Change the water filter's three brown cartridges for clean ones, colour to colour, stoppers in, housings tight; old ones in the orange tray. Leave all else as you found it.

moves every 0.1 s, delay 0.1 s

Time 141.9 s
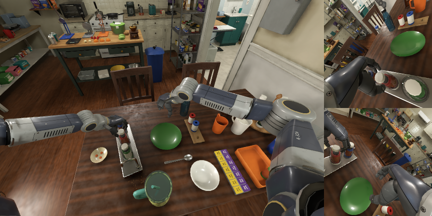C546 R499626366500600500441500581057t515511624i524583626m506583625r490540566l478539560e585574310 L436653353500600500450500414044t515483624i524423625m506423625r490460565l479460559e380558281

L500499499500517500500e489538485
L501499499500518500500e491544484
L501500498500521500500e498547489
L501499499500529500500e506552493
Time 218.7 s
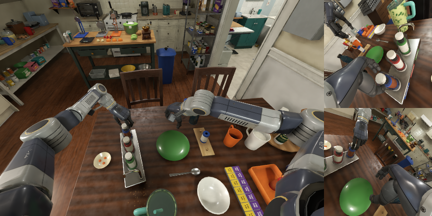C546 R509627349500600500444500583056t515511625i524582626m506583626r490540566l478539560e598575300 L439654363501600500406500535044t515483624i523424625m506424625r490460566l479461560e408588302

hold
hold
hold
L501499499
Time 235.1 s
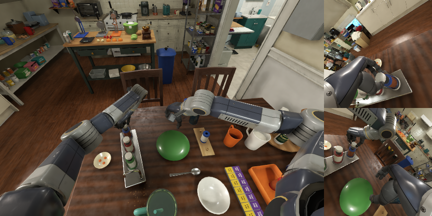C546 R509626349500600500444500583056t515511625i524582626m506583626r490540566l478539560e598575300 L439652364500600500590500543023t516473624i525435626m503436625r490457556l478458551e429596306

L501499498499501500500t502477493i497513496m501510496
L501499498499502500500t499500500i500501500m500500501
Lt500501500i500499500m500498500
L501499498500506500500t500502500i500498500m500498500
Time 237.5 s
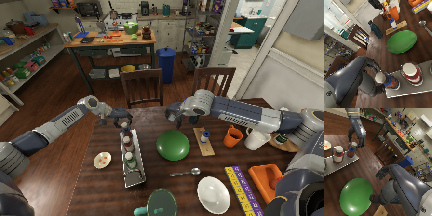C546 R509626349500600500444500583056t515511625i524582626m506583626r490540566l478539560e598575300 L439652364500600500407500463044t515483624i524424626m506424625r490460566l479461560e389592285

L501500498500547500500
L500499499500546501500
L500499499500539501500
L501498498500521500500
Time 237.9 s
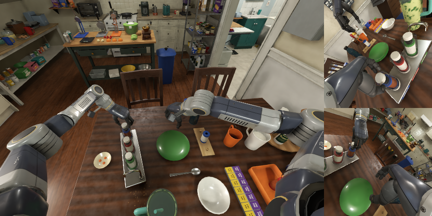C546 R509627349500600500444500583056t515511625i524582626m506583626r490540566l478539560e598575300 L439653364500600500404501529044t515483624i524424626m506424625r490460566l479461560e407588301

L500498498501506500500
L498499498501501501500
hold
Lt500494500i500507500m500506500
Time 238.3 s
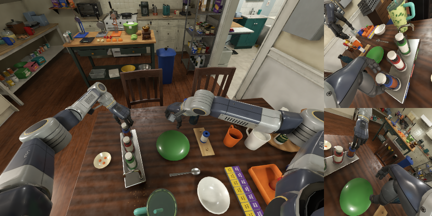C546 R509626349500600500444500583056t515511625i524582626m506583626r490540566l478539560e598575300 L439652364500600500406500535044t515483624i524424626m506424625r490460566l479461560e408588302

L500500499500499500500t500488500i500513500m500512500
L500500499500498500500i500513500m500512500
L500499498500498500500t500490500i500507499m500510500
L500499498500493500500t500498499m500501499
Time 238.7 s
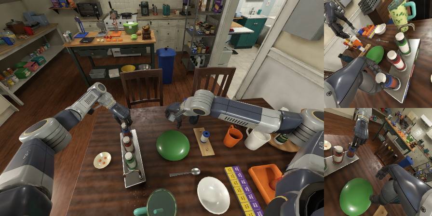C546 R509627349500600500444500583056t515511625i524582626m506583626r490540566l478539560e598575300 L439652364500600500405500533027t515476625i524434626m506434626r490460566l479461560e408588301

L500500498500476500500t502480494i498511496m500508496r500499498l500499498e473507481
L500500498500461500500t505465486i497518494m499515492r500500497l501500497
L499499498500454500500t507457480i496522491m499520490r500500497l501500497
L500498498500452500500r500500497l501499497e467510462
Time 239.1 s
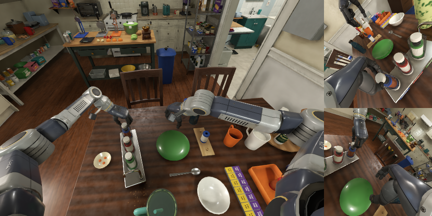C546 R509626349500600500444500583056t515511625i524582626m506583626r490540566l478539560e598575300 L439652364499600500402499482024t513474624i524435625m506434625r490460563l479461557e393592289

L500498498501453500500i496524491m499521490r500500497l501500498
L501498498501458500500r500500497l500500498
L501498498500463500500m500521490r500500497l500500498
L500498499500465500500
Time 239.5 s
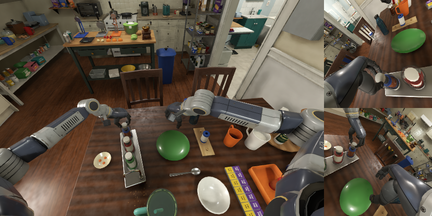C546 R509626349500600500444500583056t515511625i524582626m506583626r490540566l478539560e598575300 L439652363500600500432500427023t513473624i523435626m503435625r490460560l479461554e384593278

L500498499500465500500r500499498l500499498
L501498498500465501500
L501498498500465501500
L501498498500461501500r499499498l500499499
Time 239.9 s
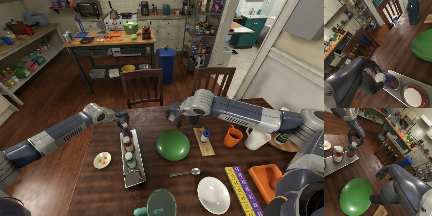C546 R509626349500600500444500583056t515511625i524582626m506583626r490540566l478539560e598575300 L439652363500600500478500402024t513473624i524434626m505434625r490459558l479460552e384593276

L501497498500455501500
L501497498500450501500
L501497499500446501500i497525490r500498499l500499499e536512531
L500496499500444501500
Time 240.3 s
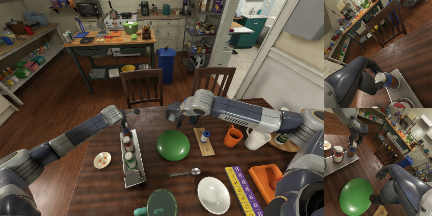C546 R509626349500600500444500583056t515511625i524582626m506583626r490540566l478539560e599575300 L439652363501600500550500413023t514473624i524435626m505434625r490458556l478458551e395601285

L500496499500443501500e548503536
L501496499499442501500e551499534
L501495499499442501500e552495531
L501495498499443501500t509459480e551491527
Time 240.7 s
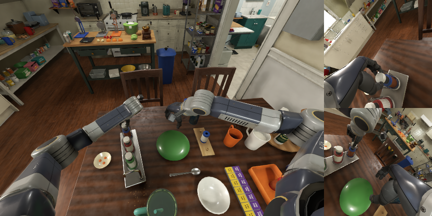C546 R509626349500600500444500583056t515511625i524582626m506583626r490540566l478539560e598575300 L439652364501600500598499482023t513473624i527436625m506434625r490457556l478458551e415602298

L501495498500444501500e550486524
L501496497499456500500
L501498497499478500500
hold
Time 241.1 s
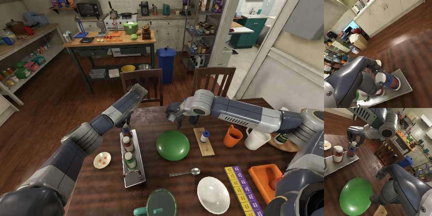C546 R509626349500600500444500583056t515511625i524582626m506583626r490540566l478539560e598575300 L439651363500600500590500543023t514473624i527436625m506435625r490457556l478458551e430597306

hold
Lt509459480i493524490
hold
L499499499
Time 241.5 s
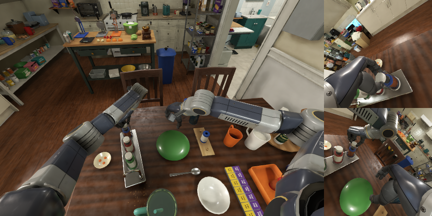C546 R509626349500600500444500583056t515511625i524582626m506583626r490540566l478539560e598575300 L439651364500600500590500543024t517474624i523435626m505436625r490457556l478458551e430597306

hold
hold
L499499498
Lt501458480m501518491
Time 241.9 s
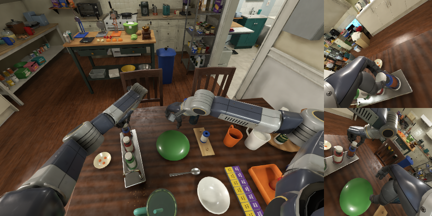C546 R509626349500600500444500583056t515511625i524582626m506583626r490540566l478539560e598575300 L439651364500600500590500543023t521474624i522434626m504437625r490457556l478458551e430597306

hold
L500493499500507500500t499458480
L500482499500522500500
R493500500500499500500 L499472499500535500500e468497493
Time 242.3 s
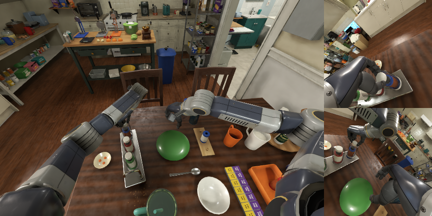C546 R509626349500600500444500583056t515511625i524582626m506583626r490540566l478539560e598575300 L439647364500600499596500528024t519474624i522434626m506436625r490457556l478458551e426598304

R478502503500497500500 L498465498500545500500e458492490
R462503506500495500500 L499461498500551499500t500459480e455488488
R449505509500494500500 L499459499500553499500e454485485
R442506511501493500500 L494460501500551500500e455481482
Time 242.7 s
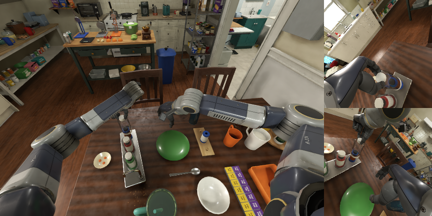C546 R494628352500600500438500579056t515511625i524582626m506583626r490540566l478539560e586576309 L439631364500600500590500456024t516474624i522434626m506435625r490457556l478458551e406593299

R440506512501493500500 L481465505500545500500
R441508511500493500500e446504521 L467470510500538500500
R443514510500492500500e447506515 L454476515500531500500
R445519511501492501500e446509510 L446481518500526500500
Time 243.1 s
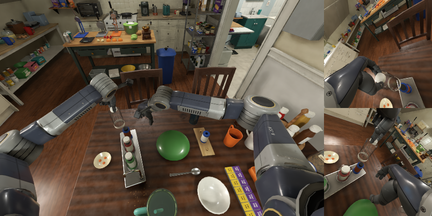C546 R468633357501600499430501571056t515511625i524582626m506583626r490540566l478539560e563578319 L425618368499600499549500413024t513474624i522435626m506435625r490457556l478458551e389586287

R446523511501493501500e444512505 L443488519500524499500
R448524510501493501500e444513500 L447493518501522499500
R452524510501493501500e445512495 L458496515501518500500
R462525508501494501500 L472498510501513500500
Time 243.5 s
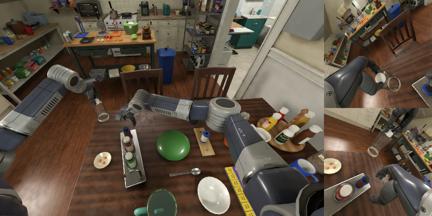C546 R445644362500600499422501563056t515511625i524582626m506583626r490540566l478539560e539582319 L403615376500600500518500402024t513474624i522435626m506435625r490457556l478458551e382584279

R481526504 L488498504501507500500
R497523500
R503512499 Lt506459481i498524490m499521489
hold
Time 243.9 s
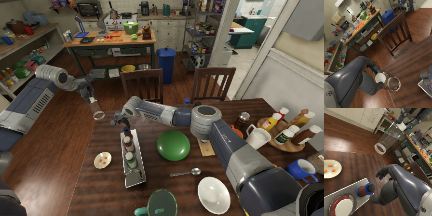C546 R439653363500600500420500561056t515511625i524582626m506583626r490540566l478539560e531587316 L400615378500600500512500401024t513474624i522435626m506435625r490457556l478458551e382584278

hold
hold
hold
R501499499
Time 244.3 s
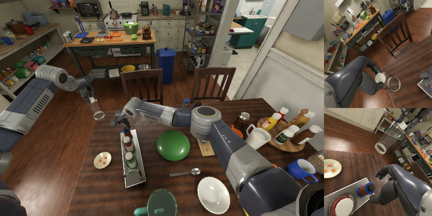C546 R439653363500600500421500561056t515511625i524582626m506583626r490540566l478539560e532588316 L399615378500600500512500401024t513474624i522435626m506435625r490457556l478458551e382584278

hold
hold
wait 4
R502498499 L502499499
R503498498 L503498499
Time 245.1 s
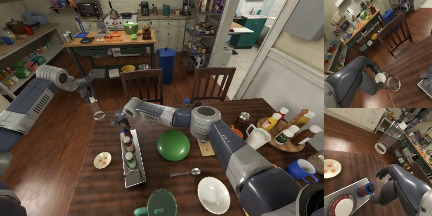C546 R439653363500600500421500561056t515511625i524582626m506583626r490540566l478539560e531588316 L399615378500600500512500401024t513474624i522435626m506435625r490457556l478458551e382584278

hold
hold
L501499498
R501500499 Lt507459481
R501510499
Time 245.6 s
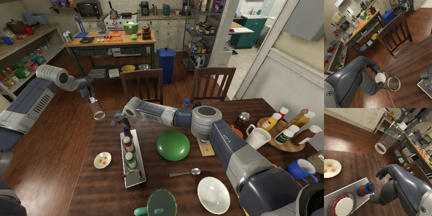C546 R440653363500600500421500561056t515511625i524582626m506583626r490540566l478539560e532588316 L400615377500600500512500401024t513474624i522435626m506435625r490457556l478458551e382584278

R501523499
R501528499
R502526499
R502517498
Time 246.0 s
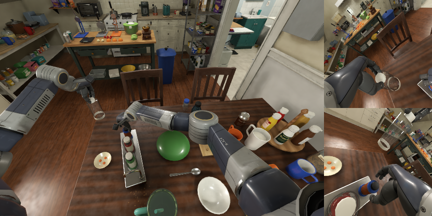C546 R439663363500600500421500561056t515511625i524582626m506583626r490540566l478539560e529593313 L400615377500600500512500401024t514474624i522435626m506435625r490457556l478458551e382584278

hold
hold
hold
hold
R501499499500499500500t500506500i500494500m500493500
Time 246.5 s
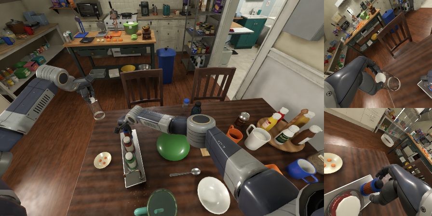C546 R440666363500600500421500561056t515511625i524582626m506583626r490540566l478539560e528594313 L400615377500600500512500401024t514474624i522435626m506435625r490457556l478458551e382584278

Rt500511500i500489500m500487500
Rt500511500i500488500m500487500
Rt500511500i500489500
Rt500500499i500498499m500499499
